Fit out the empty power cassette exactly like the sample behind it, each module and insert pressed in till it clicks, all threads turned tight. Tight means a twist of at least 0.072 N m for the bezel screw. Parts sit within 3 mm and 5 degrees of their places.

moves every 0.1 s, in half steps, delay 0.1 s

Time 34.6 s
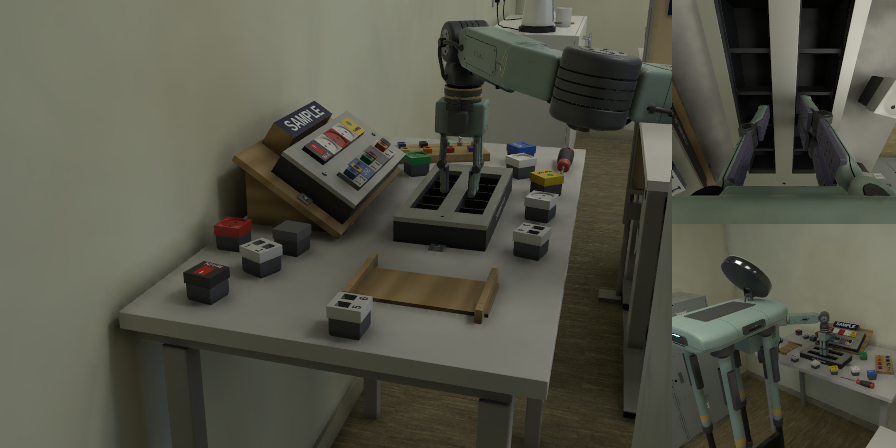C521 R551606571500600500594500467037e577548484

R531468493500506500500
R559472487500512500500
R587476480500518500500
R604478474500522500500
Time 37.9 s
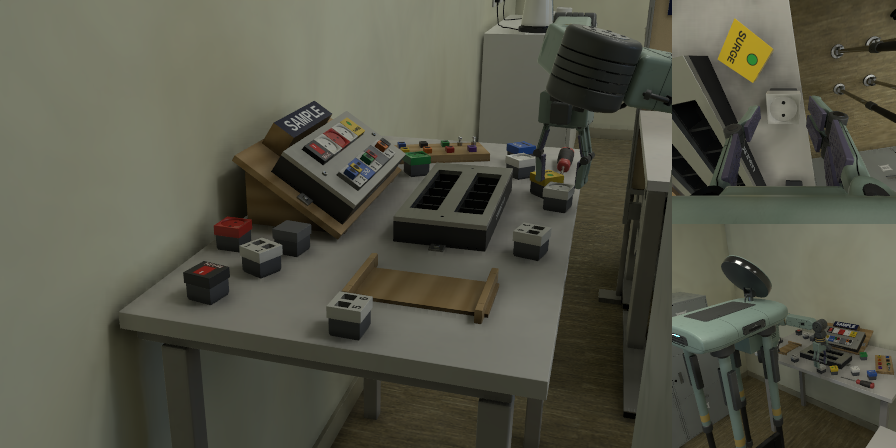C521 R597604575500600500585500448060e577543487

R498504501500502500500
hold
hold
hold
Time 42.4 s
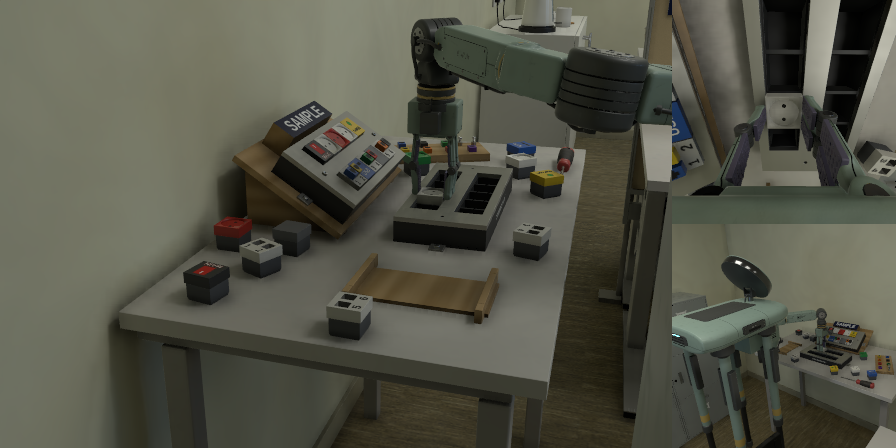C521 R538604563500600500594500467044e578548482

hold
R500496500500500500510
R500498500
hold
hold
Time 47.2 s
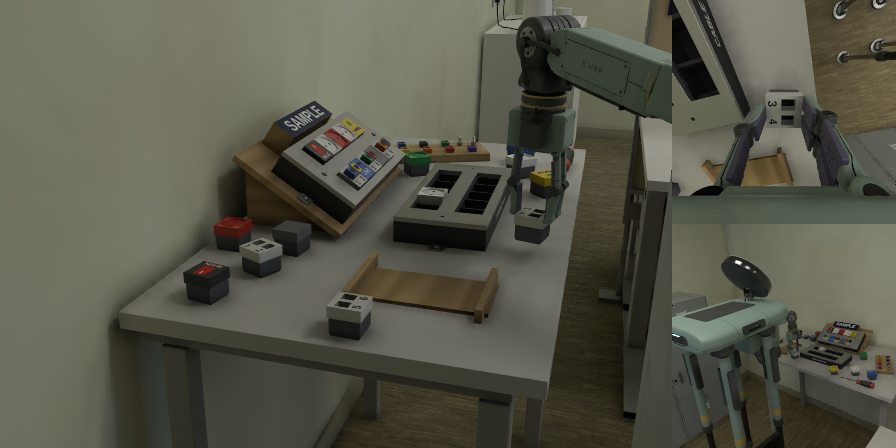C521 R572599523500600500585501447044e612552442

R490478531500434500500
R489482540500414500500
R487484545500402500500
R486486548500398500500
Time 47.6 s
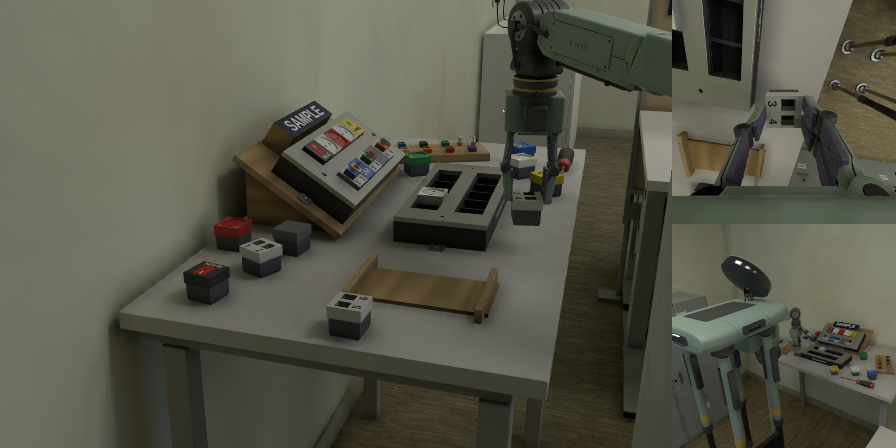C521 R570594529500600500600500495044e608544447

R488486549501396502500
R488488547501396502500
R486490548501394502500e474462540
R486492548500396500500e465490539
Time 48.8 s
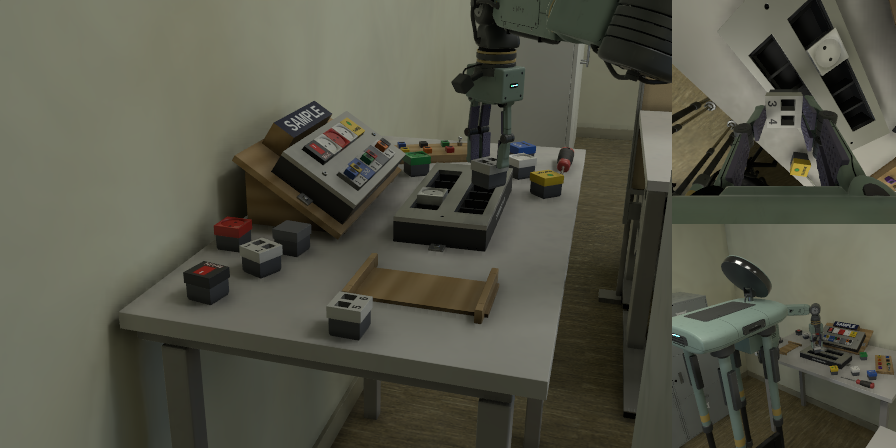C521 R561589560500600500437500578044e588531473

R492504535501426502500
R494504524501446502500
R495506515500464500500
R498510507502482499500
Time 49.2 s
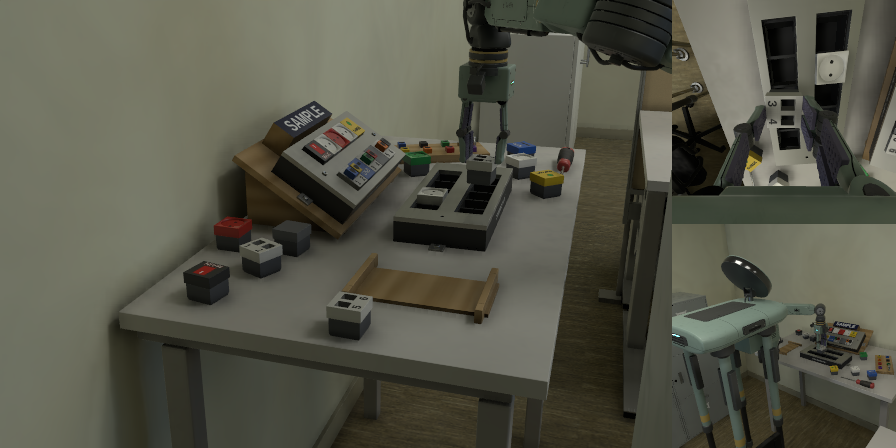C521 R559590567500600499408500539044e585527480

R499510503502492499500
R500508500
hold
R500502500
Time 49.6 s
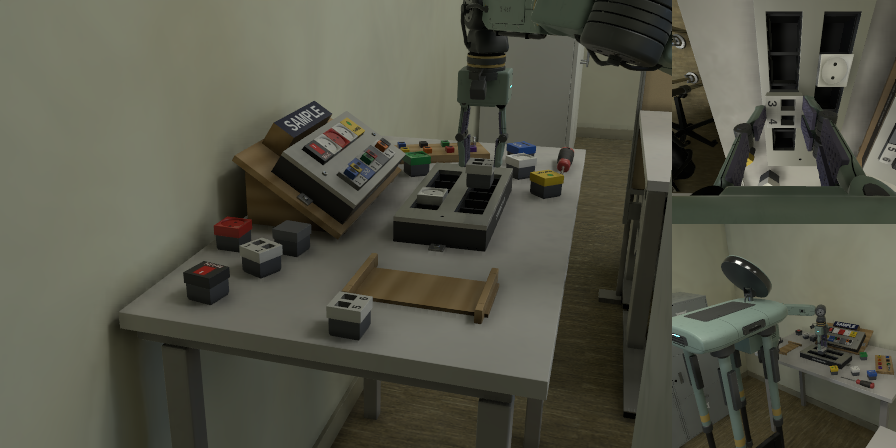C521 R559592568500600500406500533044e585527481

hold
hold
R501512502
R501526502
R501536502
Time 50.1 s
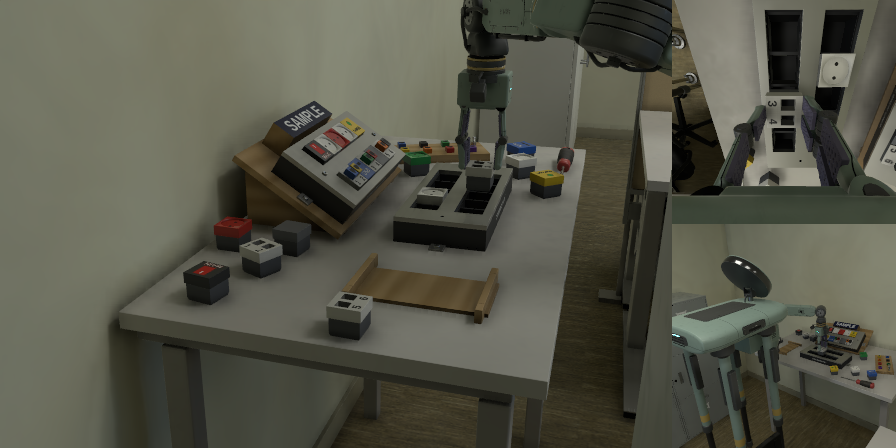C521 R559594568500600500406500533044e584528481

R501538502
R500536500
R500536500
R500532500501498502500
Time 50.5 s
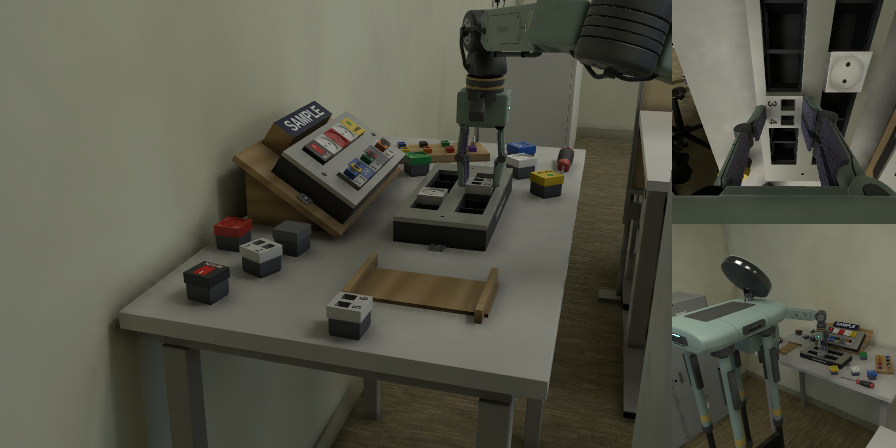C521 R559602568500600500406500533044e583531481

R500526500
R500522500
hold
hold
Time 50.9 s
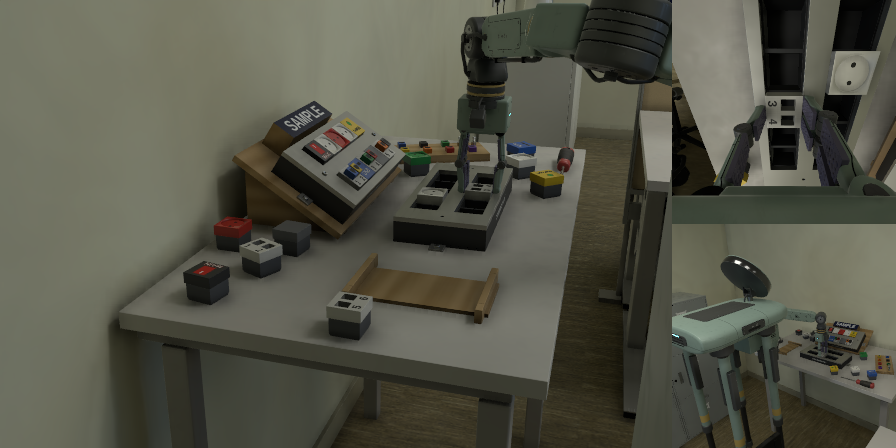C521 R559604568499600500406499533045e582532481

R500508500
R500498500
R500494500
hold
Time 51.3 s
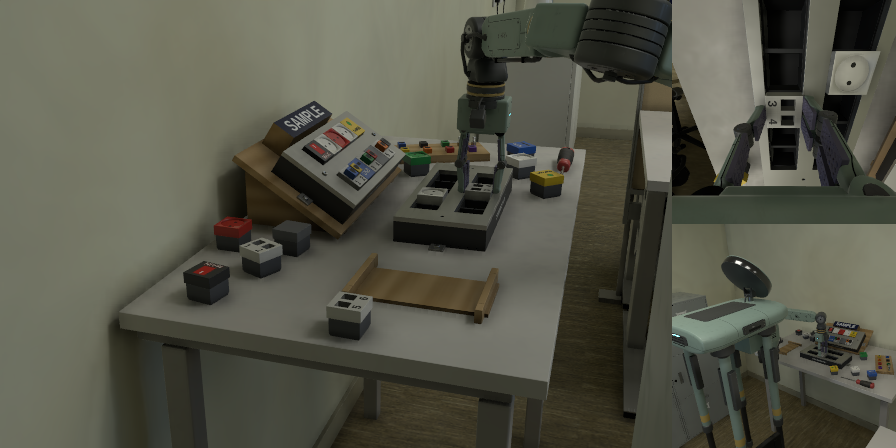C521 R559604568499600500406499533044e583532481

hold
R500496500499500498510
R500498500
R500500500e498506501
Re497508499
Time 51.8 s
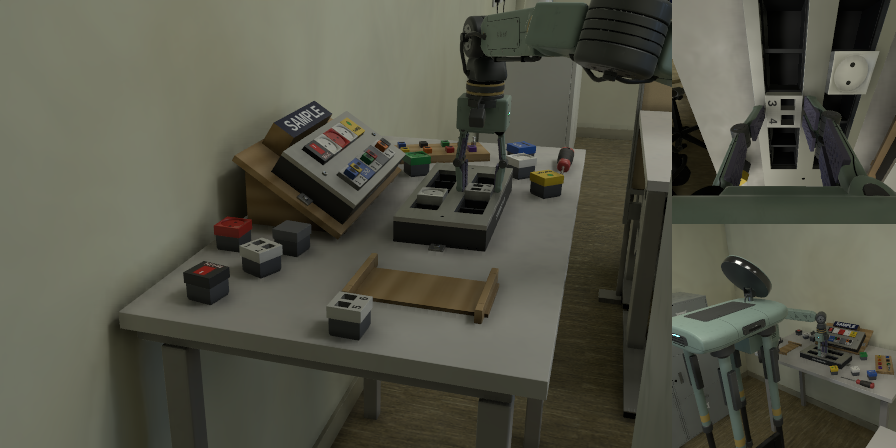C521 R559603568500600500406500533053e583532481

hold
hold
hold
hold
R503486501500500500505
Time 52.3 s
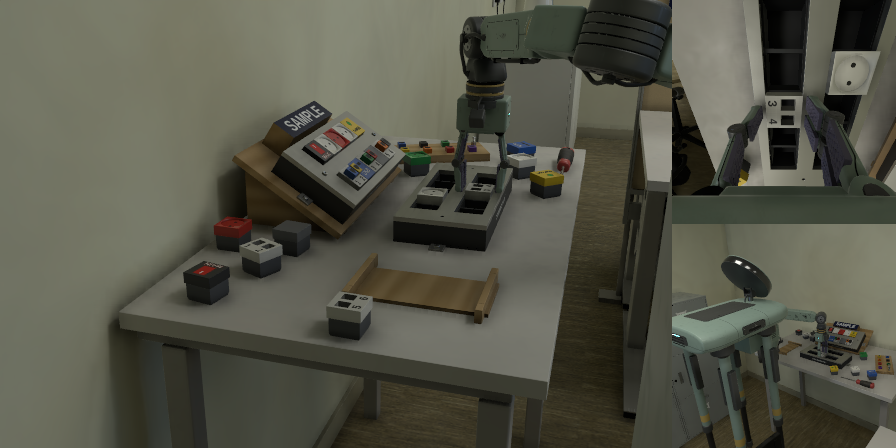C521 R559604568500600500406500533055e582533481

R507470506500504500500
R524466519500516500500
R545472534500530500500
R571478553500546500500
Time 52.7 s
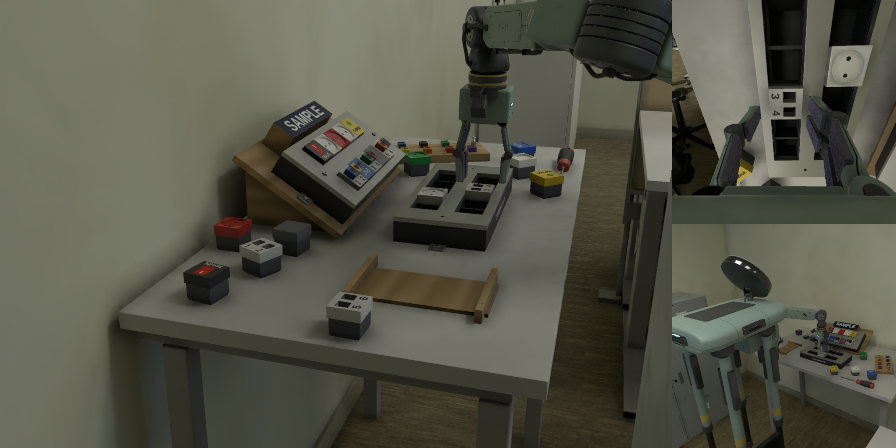C521 R561599570500600500407500537060e583531482

R587482566500556500500
R594490569500560500500
R594494569500560500500
R588500565500556500500e478508572
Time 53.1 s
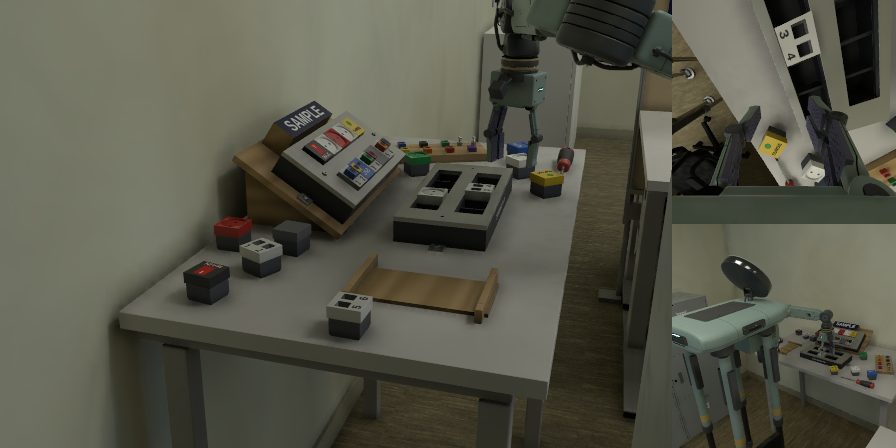C521 R579595582500600500428500569060e579529492

R574506556500548500500e480514567
R553514540499536498500
R531518525501522497500
R515516511
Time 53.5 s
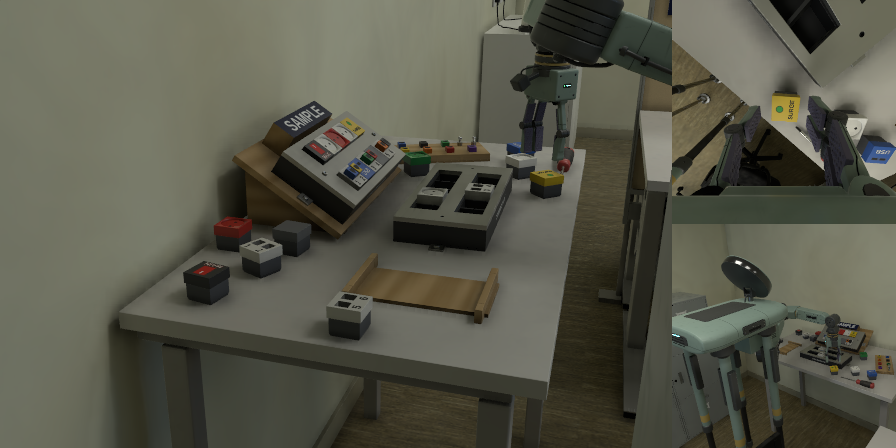C521 R594596594499600499457500590060e575530506

R505510502
R500504500500500500500
hold
hold
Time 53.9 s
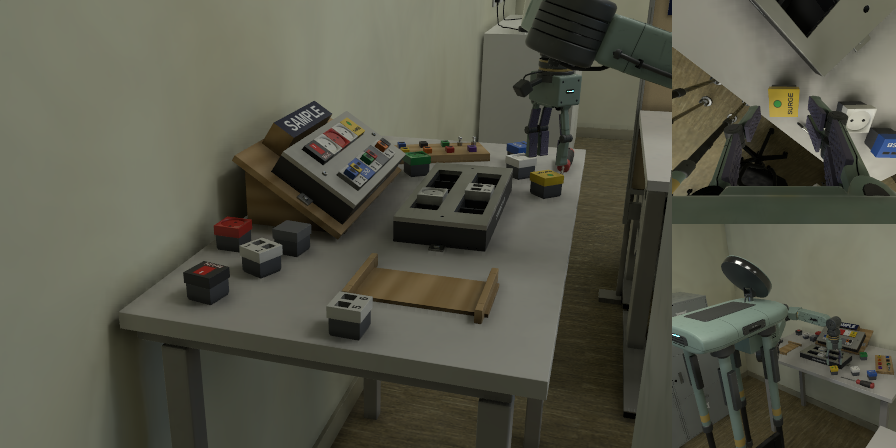C521 R596599595500600500461500592060e575532508

R499520498
R499536498
R499538498500498500500
R500528500500496500473
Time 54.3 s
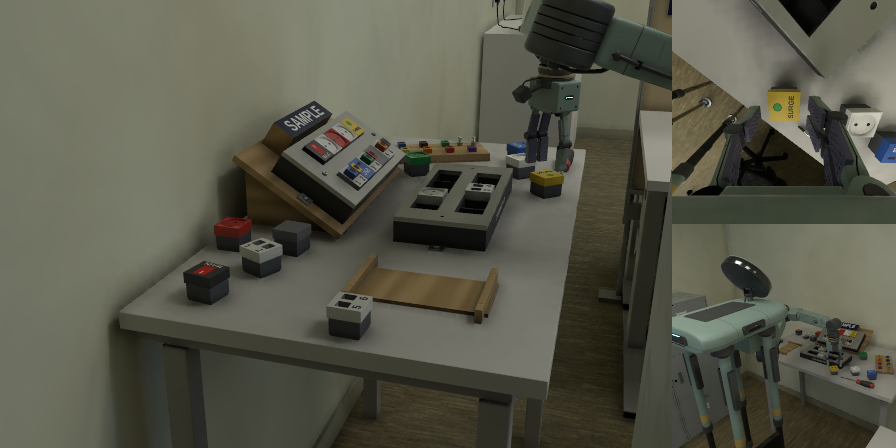C521 R596603595500600500461500592060e574533508

R500516500501498502500
R500504500500502500500
hold
hold
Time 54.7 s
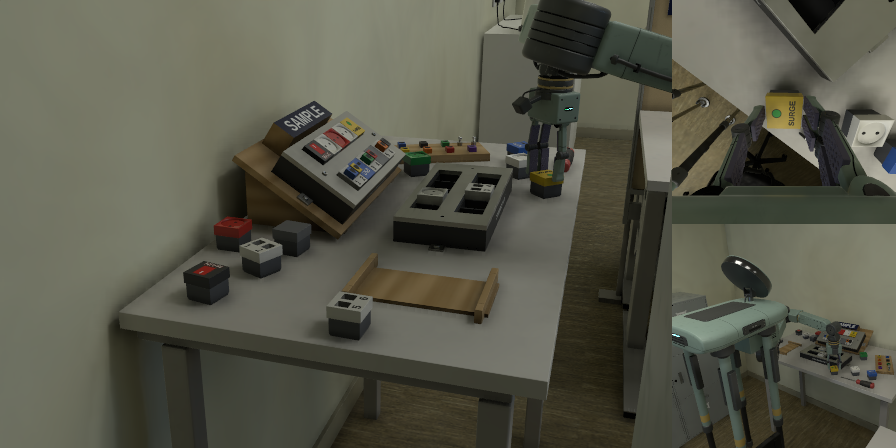C521 R596606595500600500460500592045e574535509

hold
R500476500
R500454500500502500500
R494448500500510500500
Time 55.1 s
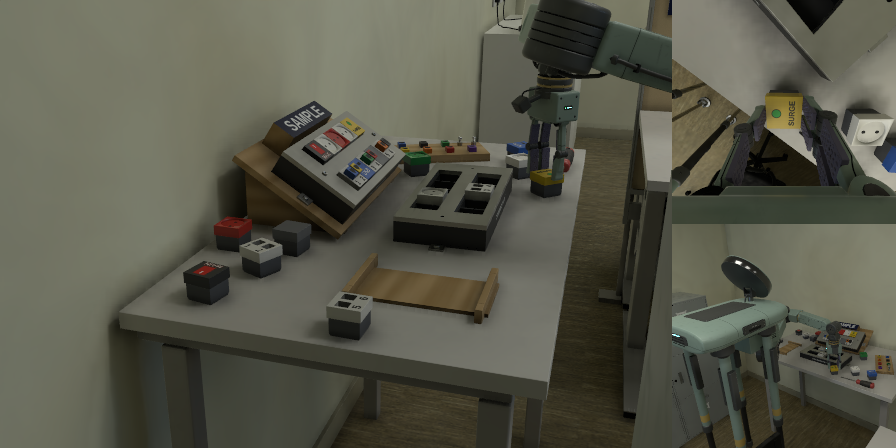C521 R596605595500600500460500592044e574534508

R485454499500524500500
R464462501500550500500
R447466501500574500500
R435474503500592500500
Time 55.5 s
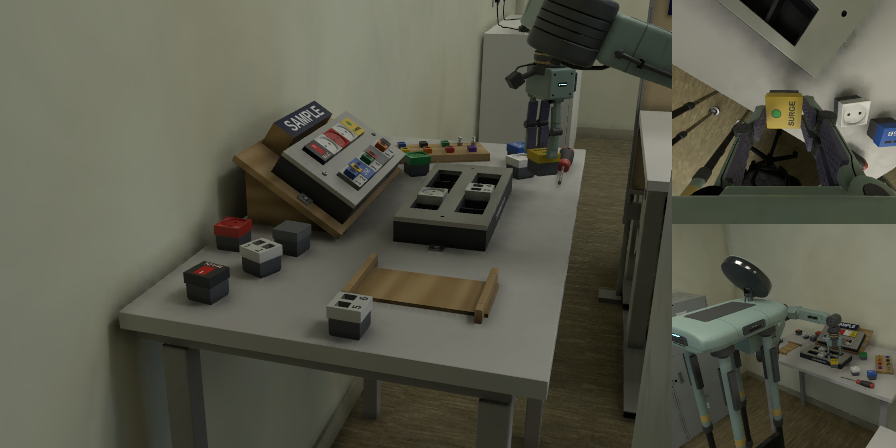C521 R592594595500600500479500598044e575532507

R430480502500600500500e489538498
R426486502500606500500
R428490501501604502500
R426492502501606502500
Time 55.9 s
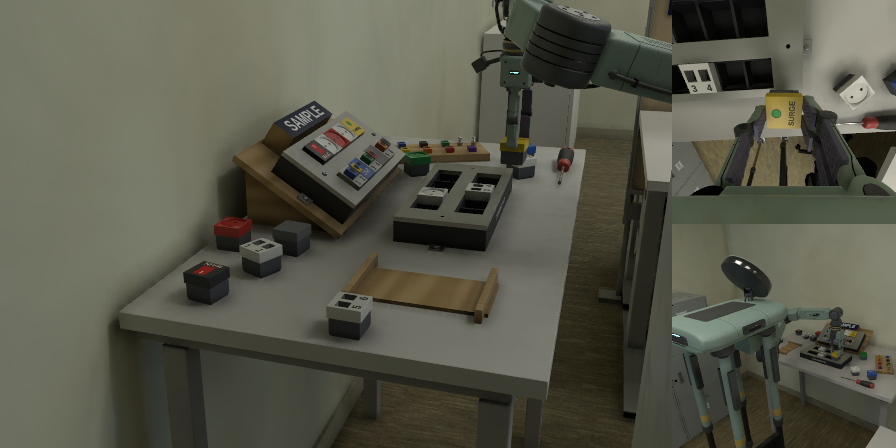C521 R578590595501600500548500588044e573539506

R428494501501606502500
R428498501501606502500e497506510
R428502501501604502500e500496506
R436504500501592502500e499498509
